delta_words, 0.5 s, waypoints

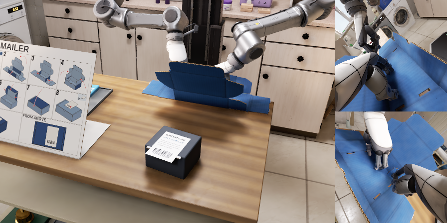R 54 560 1186, -2 99 12, 11 13 -99, 0, tips 28 87 98, 25 116 133, 5 43 69, -10 43 72. L 176 591 1114, -6 99 -12, 95 2 -32, 56, tips 13 -15 134, 26 -87 135, 7 -87 135, -11 -43 71. Base. Camera 1410, 1 51 86, 100 -1 0

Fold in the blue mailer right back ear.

R right 11 down 19 near 18 tipnear 4t500504496i502503499m501499500r500499501 L down 8 tipright 1 open 5t500500500i500490500m500500500r500500500 B500500500
